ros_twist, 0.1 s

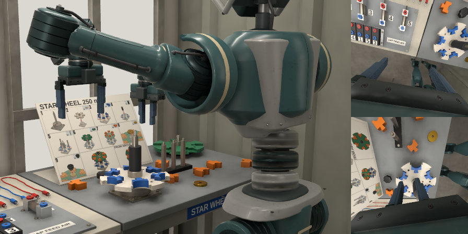R 498 -34 227, 0 1 -100, -98 -22 -1, 30. L 378 300 311, 0 0 -100, 1 -100 0, 110. Base. Camera -675 995 527, 70 -69 -18, -70 -71 1

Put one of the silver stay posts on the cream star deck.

right_twist: {linear: {x: 0.097, y: -0.229, z: -0.078}, angular: {x: 0.04, y: 0.05, z: 0.59}}
right_gripper: {position: 0.030}
left_twist: {linear: {x: 0.000, y: 0.000, z: 0.000}, angular: {x: 0.00, y: 0.00, z: 0.00}}
left_gripper: {position: 0.110}
cmd_vel: {linear: {x: 0.000, y: 0.000}, angular: {z: 0.00}}
